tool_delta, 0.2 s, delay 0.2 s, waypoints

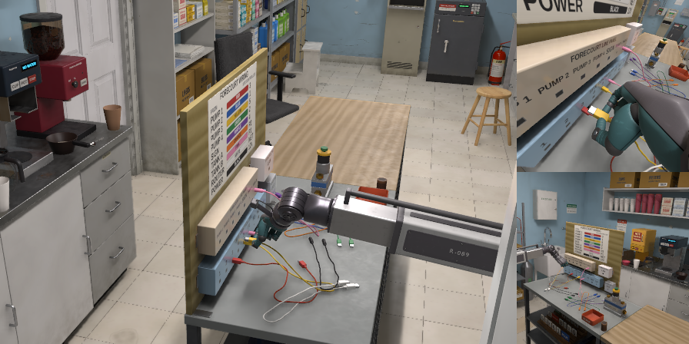R 6 877 1509, -45 89 -4, 6 8 100, 0, tips 19 35 104, 19 58 104, 7 32 70, -8 29 64, -17 31 56. Base. Camera 1028, 1 40 92, 100 -2 0

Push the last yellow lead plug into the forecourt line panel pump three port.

R526537476490507524501t501516489i503485490m500500500r500500499l501500501 B500500500
